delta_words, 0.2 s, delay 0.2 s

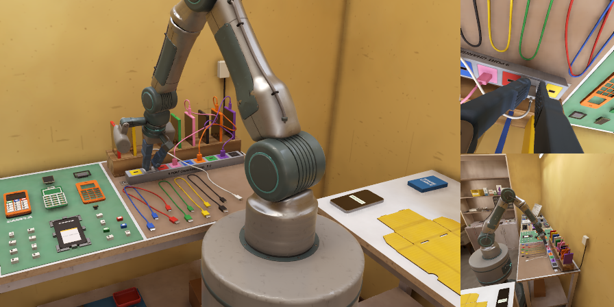R -239 569 1239, -22 94 27, -87 -6 -50, 14. Base. Camera 622, 1 39 92, 100 -3 0

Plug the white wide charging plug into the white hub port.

R down 11 near 1 tipaway 0 close 14 B500500500
